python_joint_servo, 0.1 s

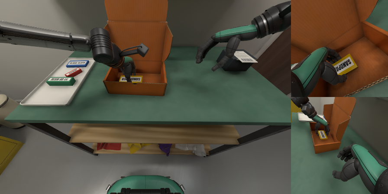R joints 87 66 -49 96 113 -78 -9, 542 -228 950, -20 30 -93, 71 70 7, 45, tips 15 17 124, 21 77 125, 4 76 125, -12 77 122, -28 80 109. L joints -42 142 58 112 70 -52 81, 579 66 849, 1 -12 -99, -100 8 -2, 51, tips 15 -14 124, 21 -80 125, 4 -80 125, -13 -80 122, -28 -77 109. Torso joints 122. Base. Head 0 33. Camera 216 0 1147, 64 0 -77, 0 -100 0
right.servo_j([1.518, 1.146, -0.848, 1.684, 1.964, -1.357, -0.150])
right.gripper.move(0.045)
right.move_thumb(0.015, 0.017, 0.124)
right.move_index(0.021, 0.077, 0.125)
right.move_middle(0.004, 0.076, 0.125)
right.move_ring(-0.012, 0.077, 0.122)
right.move_little(-0.028, 0.080, 0.109)
left.servo_j([-0.729, 2.476, 1.015, 1.961, 1.230, -0.899, 1.414])
left.gripper.move(0.051)
left.move_thumb(0.015, -0.014, 0.124)
left.move_index(0.021, -0.080, 0.125)
left.move_middle(0.004, -0.080, 0.125)
left.move_ring(-0.013, -0.080, 0.122)
left.move_little(-0.028, -0.077, 0.109)
torso.move(0.122)
base.move(0.000, 0.000, 0.000)
head.move(0.000, 0.574)

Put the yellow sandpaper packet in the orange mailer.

right.servo_j([1.516, 1.145, -0.849, 1.683, 1.964, -1.356, -0.151])
right.move_index(0.022, 0.077, 0.125)
right.move_middle(0.004, 0.077, 0.126)
left.servo_j([-0.746, 2.480, 1.005, 1.960, 1.199, -0.887, 1.436])
left.gripper.move(0.036)
left.move_thumb(0.015, -0.028, 0.122)
left.move_index(0.021, -0.073, 0.125)
left.move_middle(0.004, -0.076, 0.125)
left.move_ring(-0.013, -0.079, 0.121)
left.move_little(-0.027, -0.077, 0.109)
